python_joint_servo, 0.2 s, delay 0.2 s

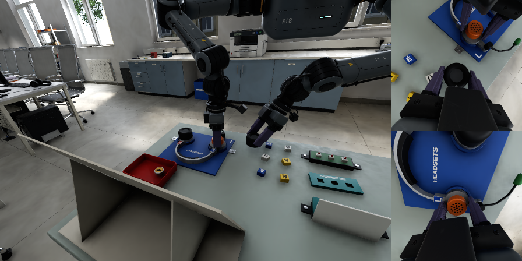R joints 87 51 -120 103 -59 -8 -138, 428 -305 43, 0 0 -100, -99 -13 0, 54. L joints 53 10 -86 89 -44 -33 73, 410 -170 51, 20 -54 -82, -94 -35 0, 58. Torso joints 482. Base. Camera 992 -205 412, -83 -27 -49, -26 96 -8
right.servo_j([1.527, 0.888, -2.095, 1.792, -1.031, -0.140, -2.404])
right.gripper.move(0.054)
left.servo_j([0.925, 0.169, -1.500, 1.557, -0.762, -0.576, 1.265])
left.gripper.move(0.058)
torso.move(0.482)
base.move(0.000, 0.000, 0.000)

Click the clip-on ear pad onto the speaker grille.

right.servo_j([1.561, 0.875, -2.144, 1.800, -1.004, -0.130, -2.578])
right.gripper.move(0.038)
left.gripper.move(0.048)
base.move(0.000, 0.000, 0.001)
